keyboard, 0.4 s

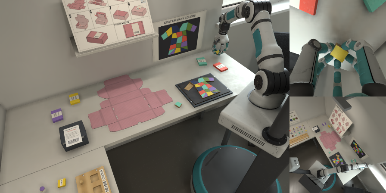R 514 844 1368, 0 100 1, 7 -1 100, 34, tips 0 -26 146, 26 -8 147, 16 22 146, -14 18 146, -18 -6 146. Base. Camera 1688, -4 68 73, 100 6 0

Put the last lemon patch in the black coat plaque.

> a2 r2 s2 x15
